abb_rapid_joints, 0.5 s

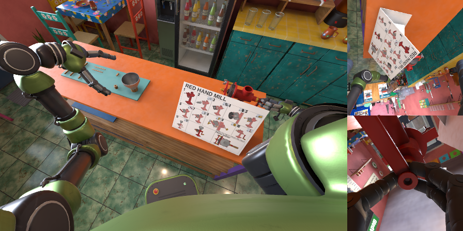R joints 73 26 69 73 -90 -156, 424 -600 168, 60 80 -2, -72 55 42, 10, tips 0 -13 144, 12 13 145, -12 14 145. L joints 11 36 127 52 -104 -157, 539 131 417, 6 -62 -78, 91 -28 29, 126, tips 0 75 145, 12 -74 147, -12 -74 146. Torso joints 653. Base. Camera 99 -18 782, 49 -11 -87, -23 -97 0
T_ROB_R: MoveAbsJ [73.1,25.6,69.2,73.2,-90.1,-156.2], vmax, fine, tool0;
T_ROB_R: g_MoveTo 9.8;
T_ROB_R: Set_thumb [0.0,-13.4,143.7];
T_ROB_R: Set_index [11.5,12.7,145.3];
T_ROB_R: Set_middle [-11.5,14.4,144.9];
T_ROB_L: MoveAbsJ [10.8,35.9,127.3,52.4,-104.2,-157.2], vmax, fine, tool0;
T_ROB_L: g_MoveTo 126.1;
T_ROB_L: Set_thumb [0.0,75.2,145.2];
T_ROB_L: Set_index [11.5,-74.2,146.6];
T_ROB_L: Set_middle [-11.5,-74.0,146.3];
Set_torso [653.1];
Set_base [0.0,0.0,0.0];

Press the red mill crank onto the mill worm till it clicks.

T_ROB_R: MoveAbsJ [71.0,22.9,73.6,72.7,-88.6,-154.1], vmax, fine, tool0;
T_ROB_R: g_MoveTo 0.0;
T_ROB_R: Set_thumb [0.0,26.4,113.8];
T_ROB_R: Set_index [11.5,-20.6,125.9];
T_ROB_R: Set_middle [-11.5,-16.8,127.5];
T_ROB_L: MoveAbsJ [11.4,35.8,126.6,52.9,-103.9,-157.7], vmax, fine, tool0;
T_ROB_L: Set_index [11.5,-73.6,146.6];
T_ROB_L: Set_middle [-11.5,-73.9,146.3];
Set_base [-0.4,-0.5,-0.1];
